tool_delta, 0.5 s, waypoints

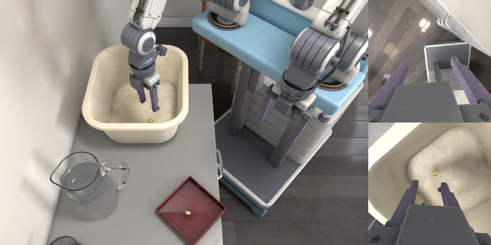R -111 687 553, 0 100 -1, -76 1 65, 42. L 230 586 396, 0 100 0, -71 0 71, 80. Camera 822, 0 82 57, 100 0 0

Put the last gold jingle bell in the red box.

R489518615499499499500 L500500500
